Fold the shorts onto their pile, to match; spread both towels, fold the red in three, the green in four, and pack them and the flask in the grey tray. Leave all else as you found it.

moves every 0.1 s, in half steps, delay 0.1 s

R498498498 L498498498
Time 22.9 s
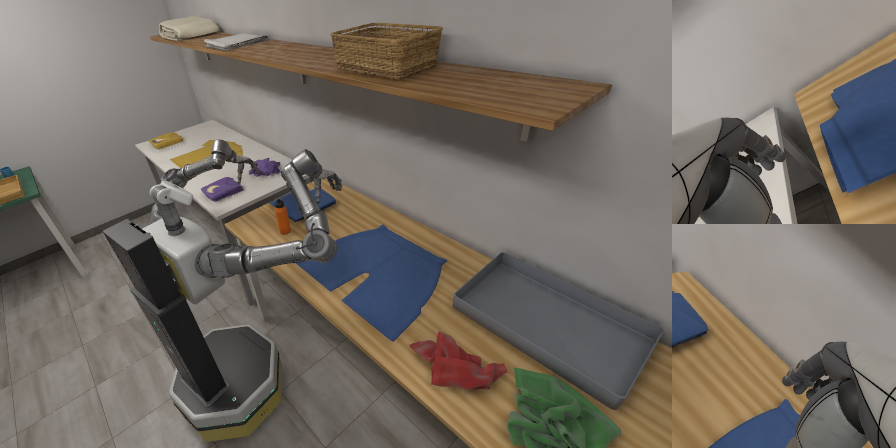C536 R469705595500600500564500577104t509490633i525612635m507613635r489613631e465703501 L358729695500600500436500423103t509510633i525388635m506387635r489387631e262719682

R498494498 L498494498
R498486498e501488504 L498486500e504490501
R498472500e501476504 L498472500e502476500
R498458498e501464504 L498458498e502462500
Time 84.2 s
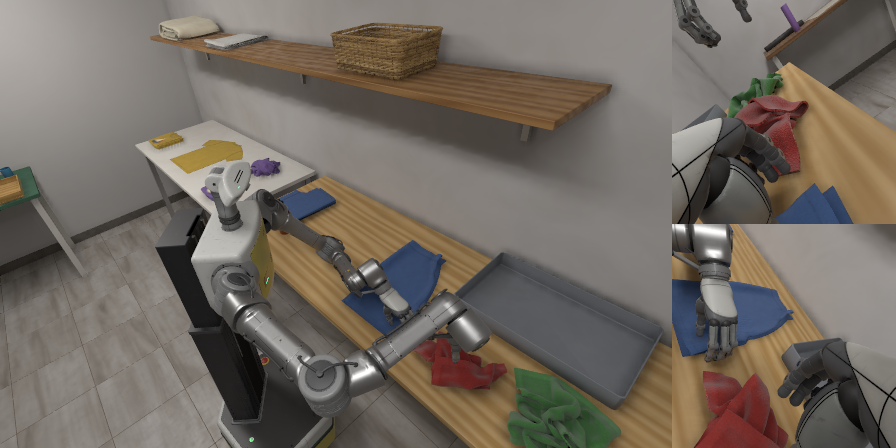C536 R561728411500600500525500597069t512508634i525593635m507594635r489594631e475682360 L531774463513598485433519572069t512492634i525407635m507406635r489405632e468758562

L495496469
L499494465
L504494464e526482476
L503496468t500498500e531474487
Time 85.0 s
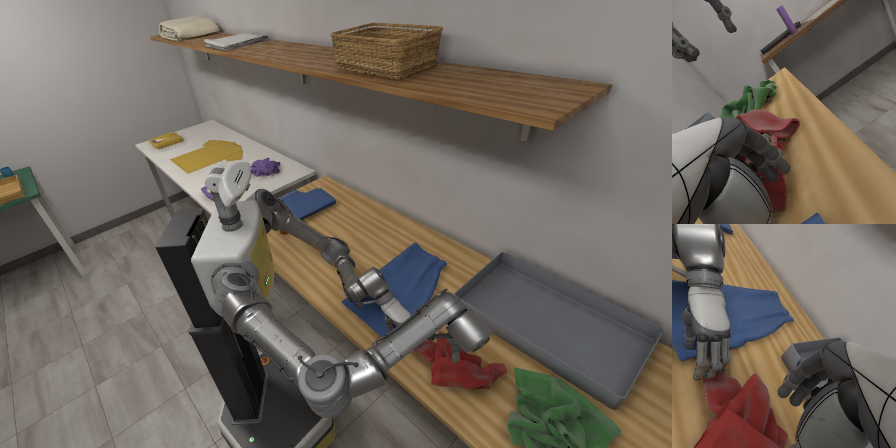C536 R561728411500600500525500597069t512508634i525593635m507594635r489594631e475682360 L531773452512598486433519572070t511493634i525407635m507406635r489405632e474754554

hold
Lt500497500
L498496502
R495498505500506500500 L499486504502496502500
R495500507500514500500t500499500i500501500r500501500 L499470508505492507500t500499500i500499500
R492500513500522500500 L500452514511488510500e543454497
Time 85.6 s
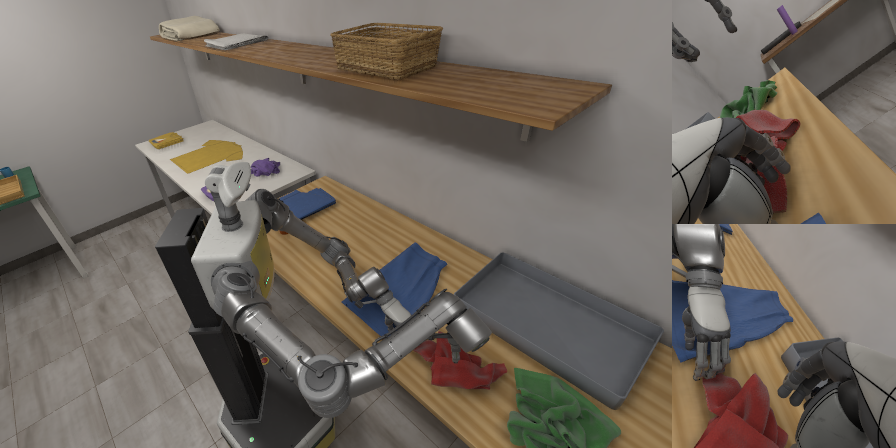C536 R561728412500600500526500596069t512508634i525593635m507594635r489594631e475682359 L531772452512598486433518572068t512491634i525407635m507406635r489405632e474754554

R489502516500528500500m500501500 L499440520514484512500e559436499
R489502520500532500500 L502440527516480515500t500502500m500499500r500499500e552440492
R488504522500534500500 L503446529514480516500
R486502524500534498500 L503456531509480509500
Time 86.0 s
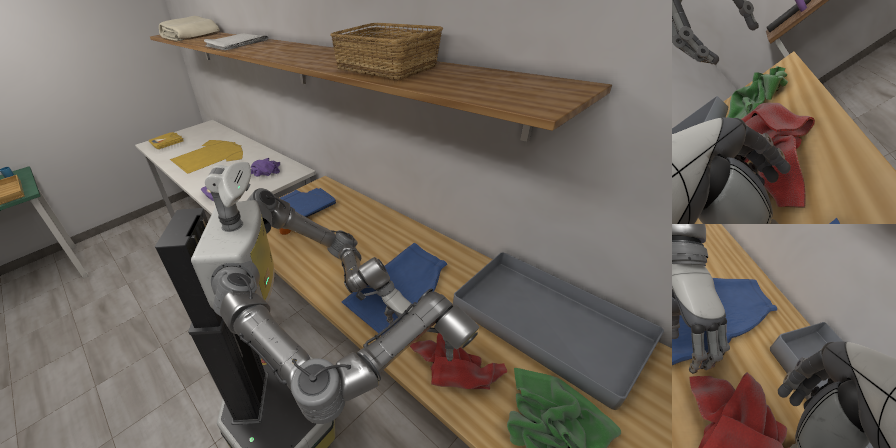C536 R560729414500600500544500590070t512508634i525594635m507594635r489595631e471681356 L531762456505600495424506565068t512491634i525406635m507406635r489405632e483744553

R485506528500532498500t500499500i500501500r500501500 L502464535504480503500
R485506532500532498500 L503470541502478500500t500501500i500499500
R484508536500534498500 L505472543500478500500
R484510538500534500500m500501500 L508474548500478500500m500499500
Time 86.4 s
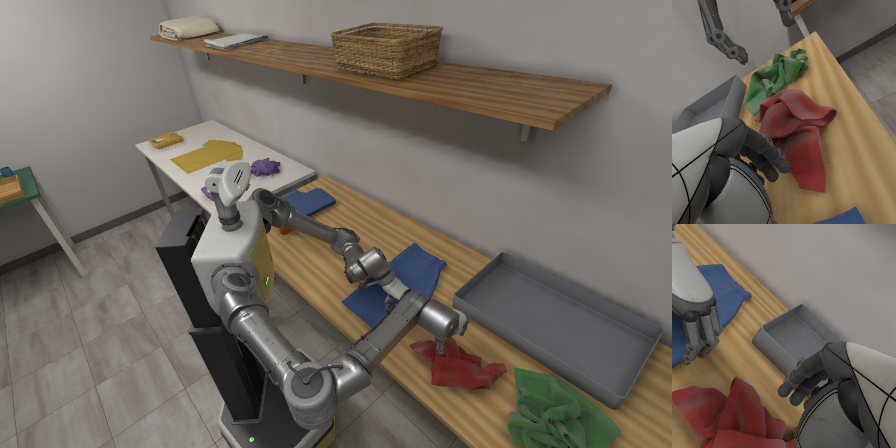C536 R558731419501600500564500577071t511507634i525595635m507595635r489595631e468680353 L532755463501600499415501553070t512492634i525406635m507405635r489405632e485741553

R484510538502532500500 L508474548500478498500
R483510542502532498500e507510505 L510476552500478498500
R482512546500534498500t500499500i500501500r500501500 L509478554500480500500t500501500r500499500
R482512550500534498500 L513480559502480500500i500499500
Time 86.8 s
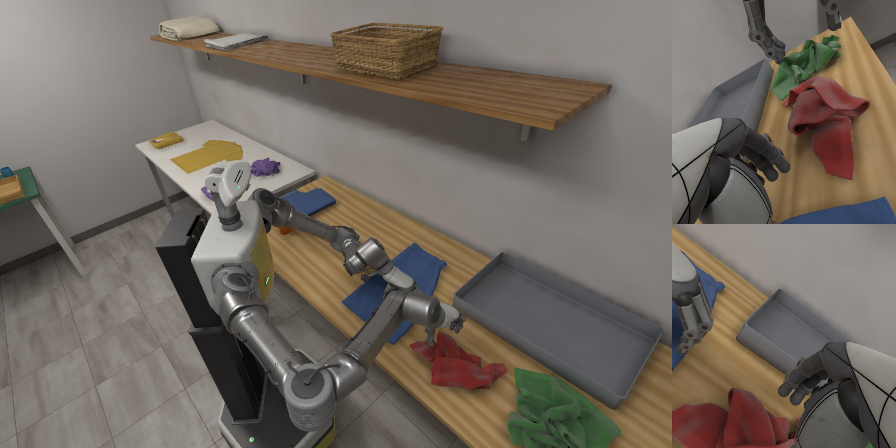C536 R555733427501600500580499560072t511507634i525595635m507595635r489596631e467681353 L534750472501600499408502539071t512493634i525405635m507405635r489405632e485741557

R482514552500532498500 L514480561502478498500
R482516552500532498500m500501500 L516482563500478498500m500499500
R481518556500534500500 L516484565500478500500
R478518559502534500500 L515486569500478500500e496494536
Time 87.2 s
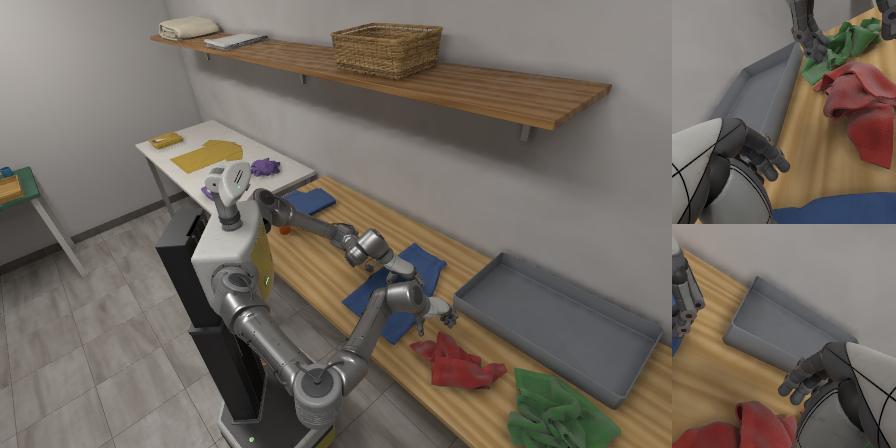C536 R552736437502600500592498539073t511506634i525596635m507596635r489596631e472686356 L537746485502600499403502524073t511493634i525404635m507404635r489404632e484741563

R478516561500534498500t500499500r500501500 L518488574500478498500t500501500r500499500
R478518563500532498500 L520490576500478498500i500499500
R479518566500532498500 L520492576500480498500
R481518556500526500500e542524553 L517496568500482500500
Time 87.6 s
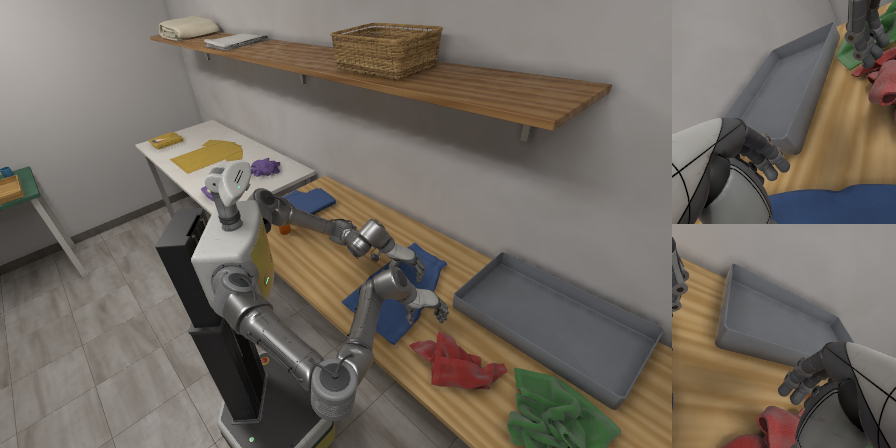C536 R548740449503600500599497516074t511506634i525596635m507596635r489597631e479694365 L541744499503600499400503509074t511494634i525404635m507404635r489403632e483740570

R485512544500520500500 L512498551500486500500
R490506525 L506498527
R494500509500504500500
L498498500
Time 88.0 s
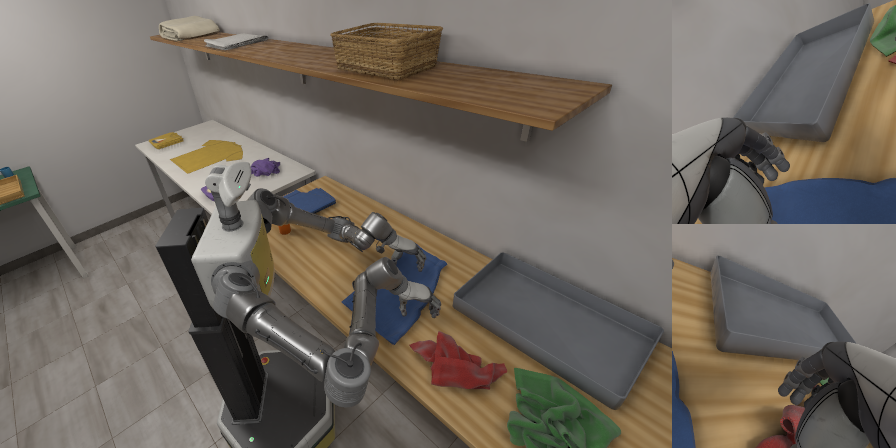C536 R545743458503600500600497501074t511506634i525596635m507596635r489597631e486698373 L544743510503600499400503499074t511494634i525403635m507404635r489403632e481741575

R498498500
L498498502
hold
hold
R498500500
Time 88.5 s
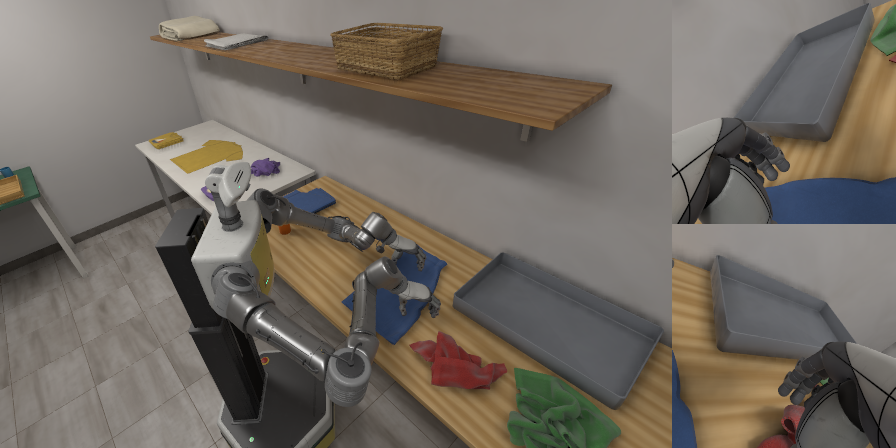C536 R545743458503600500600497501074t511506634i525596635m507596635r489597631e486698374 L544743510503600500400503499074t511494634i525403635m507404635r489403632e481740576

hold
hold
hold
L498498500e508480515
Le520448542
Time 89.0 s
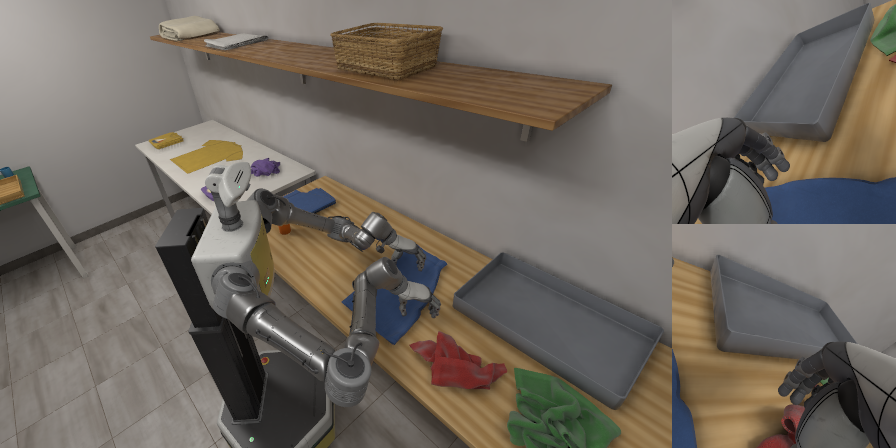C536 R545743458503600500600497501074t511506634i525596635m507596635r489597631e486698373 L544743510503600500400503499074t511494634i525403635m507404635r489403632e481740576

Le527422561
Le526410563
L498496502e525400557
Le525394549
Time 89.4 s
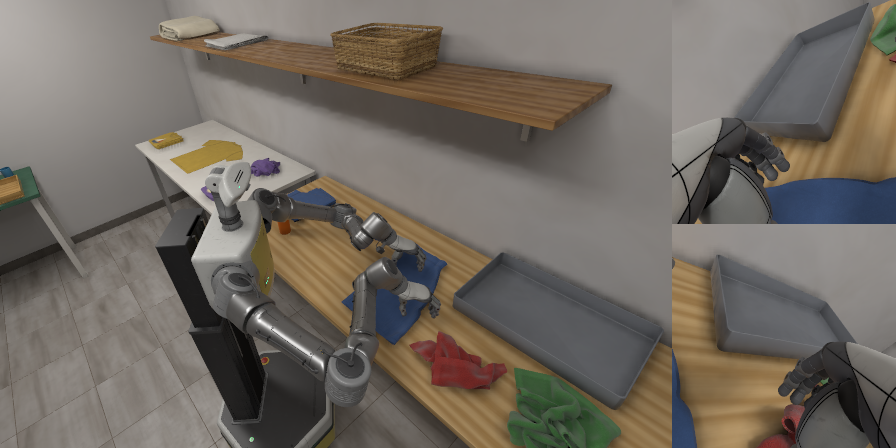C536 R545744458503600500600497501074t511506634i525596635m507596635r489597631e486698373 L544743510503600500400503499074t511494634i525403635m507404635r489403632e485727586

R498498500 Le520398538
Le513432522
hold
hold
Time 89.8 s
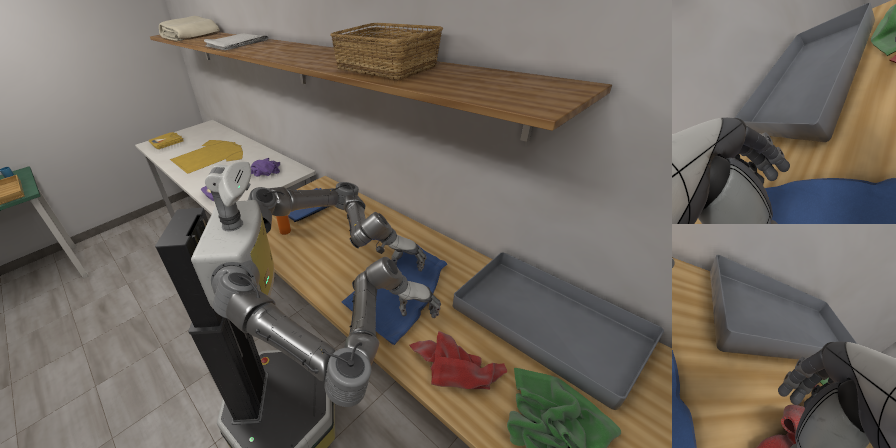C536 R545743458503600500600497501074t511506634i525596635m507596635r489597631e486698373 L544743510503600500400503499074t511494634i525403635m507404635r489403632e489708594

L498498502500500500500
L498498502
B500499501
B500494508
B500486520
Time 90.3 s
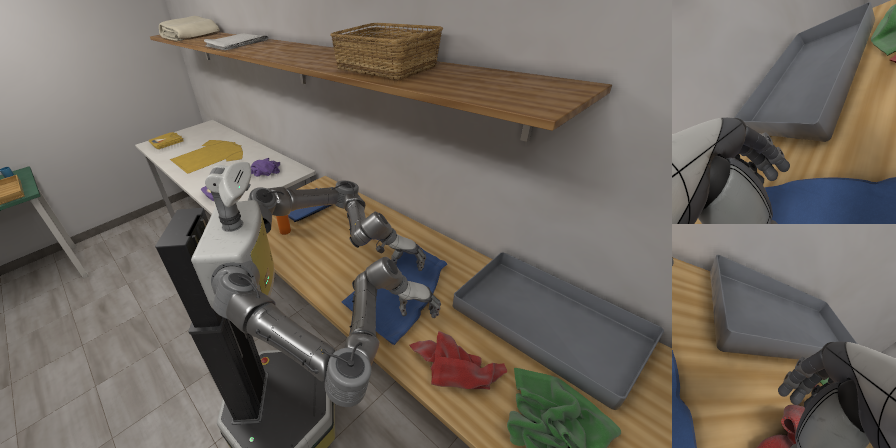C536 R545743458503600500600497501074t511506634i525596635m507596635r489597631e486698373 L544743510503600500400503499074t511494634i525403635m507404635r489403632e489708594

B500476533
B501467545
B502459555
B503453565
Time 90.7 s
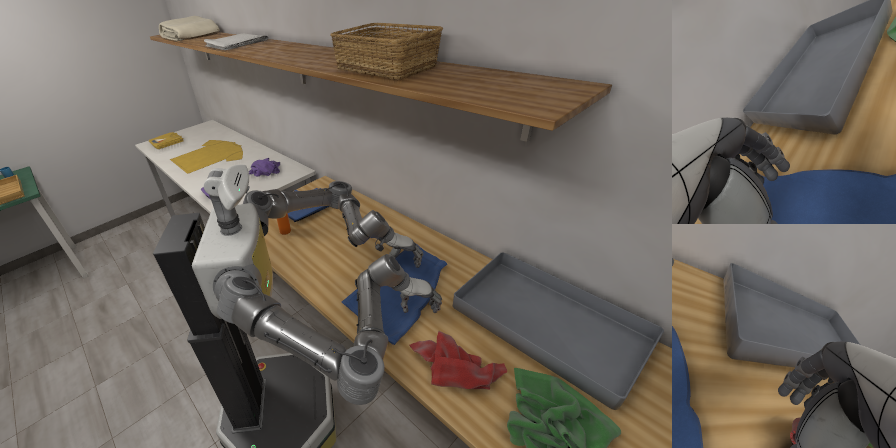C536 R547743463503600500600497509074t511506634i525596635m507596635r489597631e496698373 L542743515503600500400503491074t511494634i525403635m507404635r489403632e480708593

B503447572
B503444577
B503441580
L498498498 B504441581
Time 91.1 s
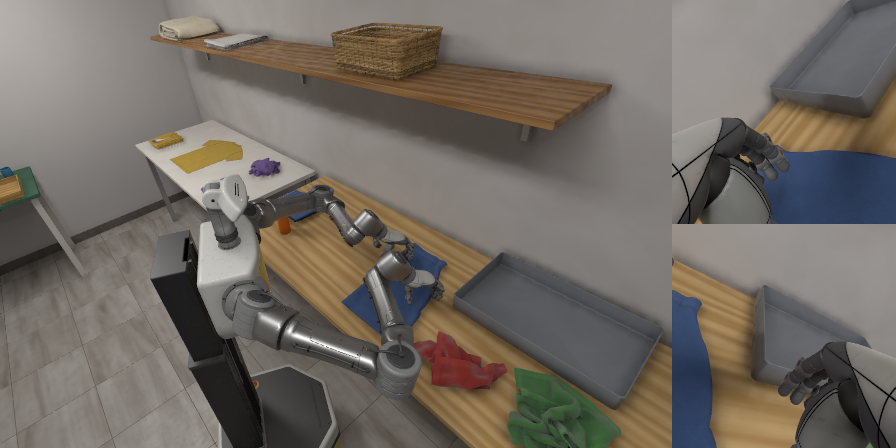C536 R551743474503600501596497529074t511506634i525596635m507596635r489597631e519698377 L536743524503600501404503471074t511494634i525403635m507404635r489403632e460708589

B504442580
B504444577
B503448571
B502454564
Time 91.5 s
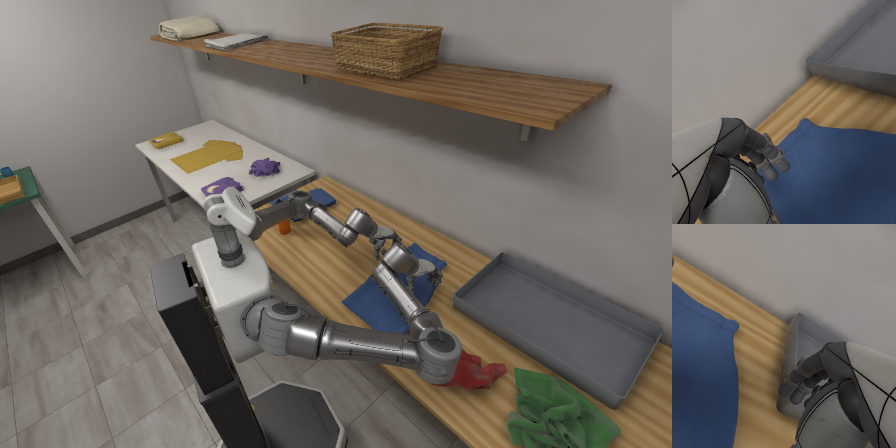C536 R553743488502600502587497550074t511506634i525596635m507596635r489597631e543698386 L527743533502600501413503450074t511494634i525403635m507404635r489403632e438708579

B502461554
B501469544
B501477531
B500487518
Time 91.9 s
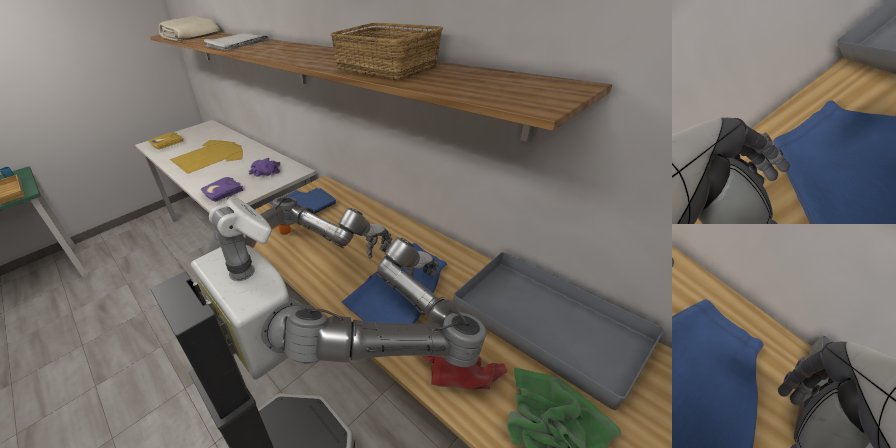C536 R553743498502600502577497563074t511506634i525596635m507596635r489597631e559698396 L520743538502600502423503437074t511494634i525403635m507404635r489403632e424708570

hold
hold
hold
hold
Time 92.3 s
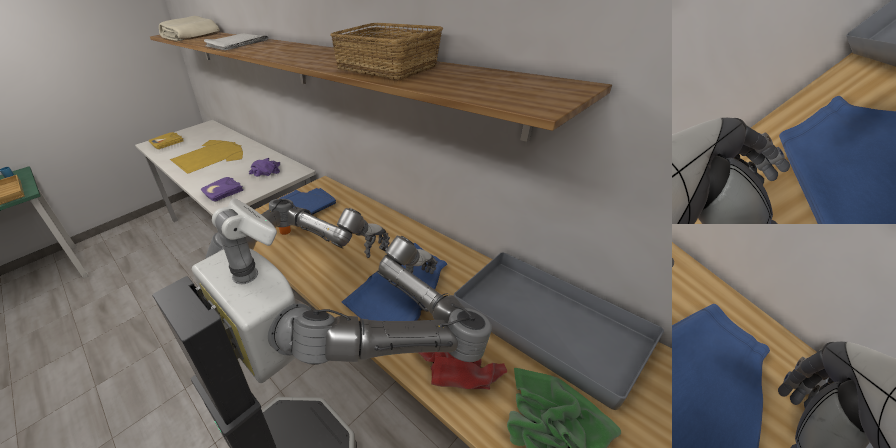C536 R552743500502600502575497566074t511506634i525596635m507596635r489597631e562698398 L518743539502600502425503434074t511494634i525403635m507404635r489403632e421708567

hold
R498508498 L501508496
R496518497500498500500 L499518494500502500500
R495532495500496500500 L500532490500504500500
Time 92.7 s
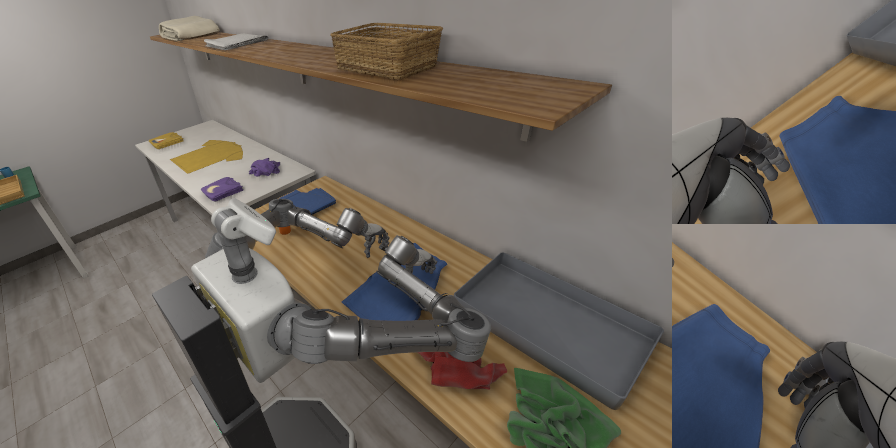C536 R552744500502600502575497566074t511506634i525596635m507596635r489597631e562699398 L518744539502600502425503434074t511494634i525403635m507404635r489403632e422708567

R493540495500496500500 L500540488500504500500
R493546495500496500500 L502546488500504500500
R495546495500496500500 L502546490500506500500
R494546497500496500500 L500546490500506498500
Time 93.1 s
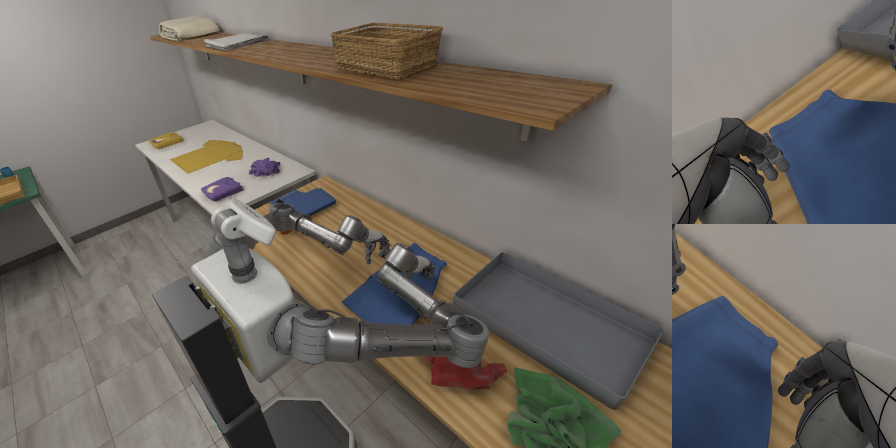C536 R551752499502600502574497568074t511506634i525596635m507596635r489597631e561704396 L519752537502600502423502436074t511494634i525403635m507404635r489403632e421713566

R494546497500496500500 L500546490500506498500
R494546497500496498500e495522495 L499548492e497522493
R496546497500496498500 L501544494500504500500
R498546498500496500500 L499546496500504500500
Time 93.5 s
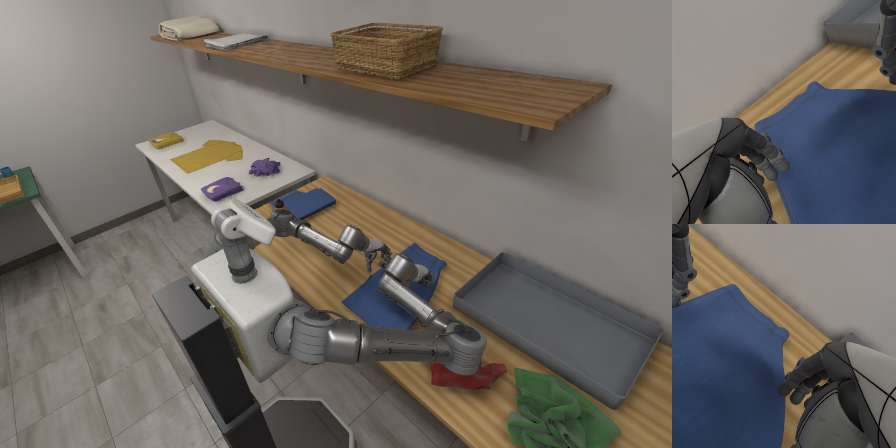C536 R550762499502600502572497570074t511506634i525596635m507596635r489597631e560709395 L519762535502600502420503439074t511494634i525403635m507404635r489403632e420718564

R498544498502496500500 L499546496500504500500
R498546498 L498546498
R498544498 L500544498
R496538499500500500500 L500538498
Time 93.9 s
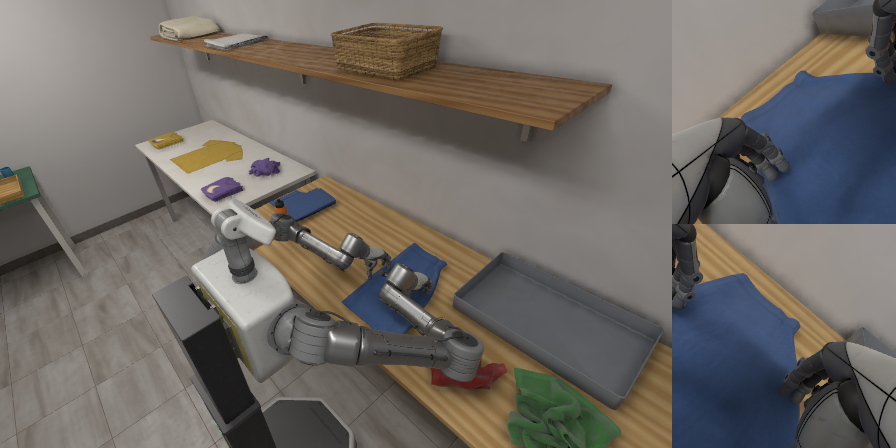C536 R551771499502600502570497571074t511506634i525596635m507596635r489597631e558715394 L519771535502600502419503442074t511494634i525403635m507404635r489403632e419723563

R498526500 L498526498
R498514500 L496514499
hold
hold
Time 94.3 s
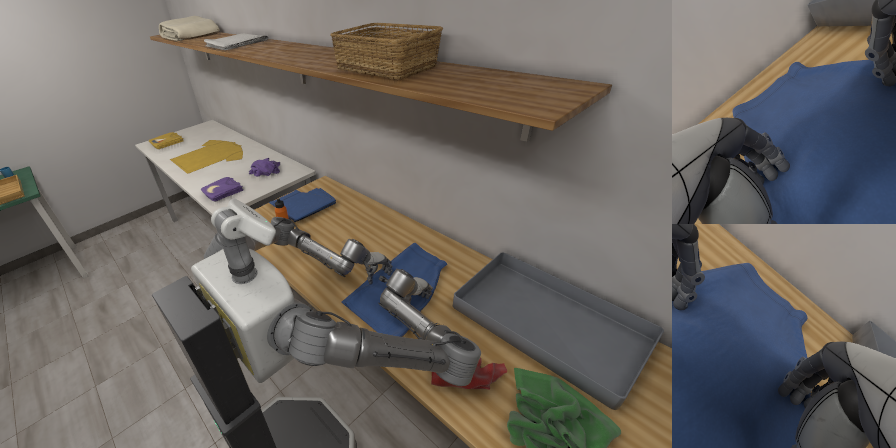C536 R550777499502600502570497572075t511505633i525596635m507596635r489597631e557718394 L520777535502600502419503441074t511494634i525403635m507404635r489403632e418727561

Lt500501501
Rt500502500i500499500m500499500r500498500 Lt500499501i500502500m500502500r500501500
Rt500502501m500498500 Lt500499500r500502500
Rt501504501i500498500 Lt500494500i500503500
Rt500506500i500498500r500496500 Lt501483499i499508500m500504500r500505500
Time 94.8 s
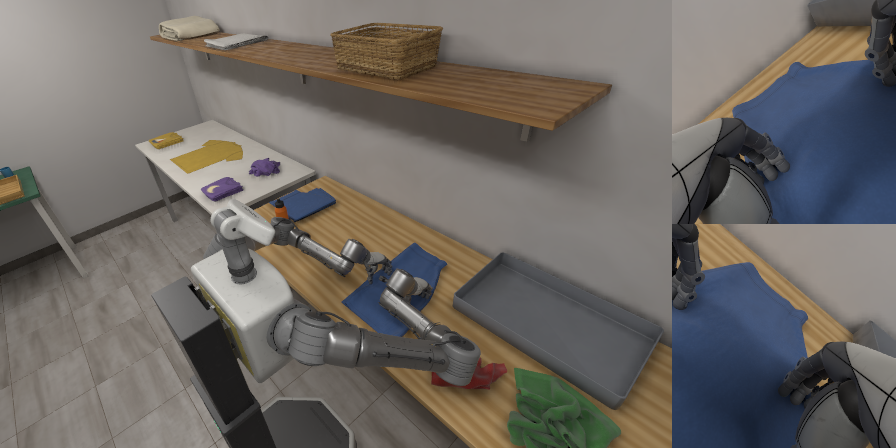C536 R550777499502600502570497572074t511505634i525596635m507595635r489596631e557718394 L520777535502600502419503442073t511494634i525404635m507404635r489404632e419727561

Rt501517499i500492500m500496500r500495500 L498504500500500498500t502470497i499515500m499509500r500505500
Rt502528497i499486499m500493499r500495500 Lt503465494i499519499m499512499r500506500
Rt503536494i499481498m500489498r500495500 Lt502473494i499516498m499513498r500507500
Rt502529494i499483498m500488499r500493500 Lt500489498i500511498m500512499r500509500
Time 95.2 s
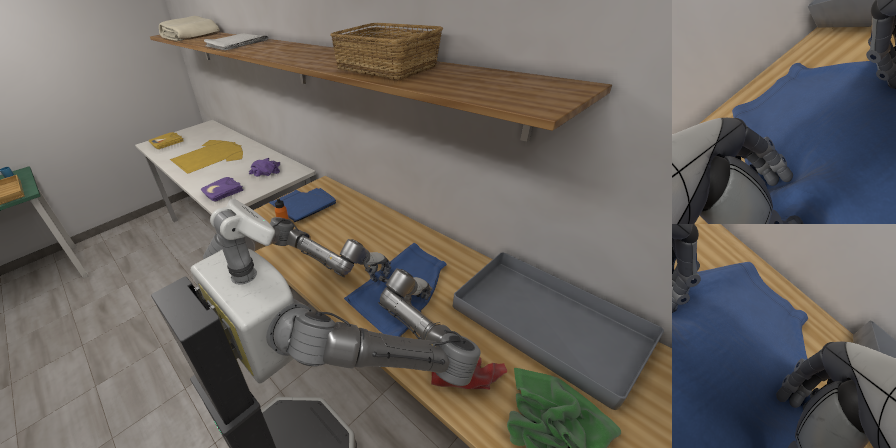C536 R550777499502600502570497572050t514522633i524585635m507591635r489591631e557718394 L520777535503600502419503442032t516465631i524420635m506412635r489410632e418727561

Rt500516497m500490500r500493500 Lt498500501i500506499m500509500r500508500
Rt498499501i500498500m500495500r500496500 Lt497508502i501500500m500503500r500504500
Rt496486504i501504501m500498501r500497500 L496500499502500500500t497512503i501497501m500501501r500503500
Rt496476504i501510501m500503501r500501500 Lt497519503i501491502m500497501r500498500
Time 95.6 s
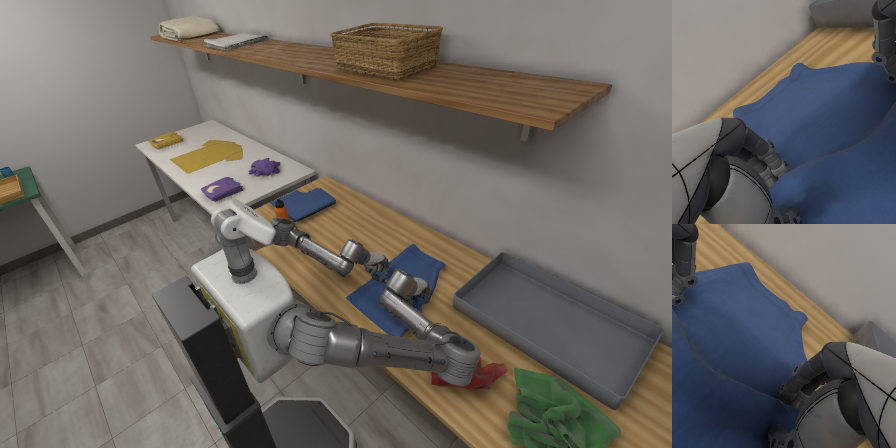C536 R550777499502600503570496572022t517540630i524574634m507582634r489584631e557719394 L520777535503600502419504442024t516464631i524426634m506420634r489418632e418727561

R498500498500500498500t497483503i501505501m500498501r500496500 L496502499500500500500t498513502i500494501m500500501r500502500
Rt497483502i501507501m500501501r499500500 Lt497515502i500492501m500497501r500498500
Rt498489502i500502501m500498501r500498500 Lt498509501i500497500m500500501r500501500
Rt498489501i500502501 L498504500500500500500t498509501i500497500
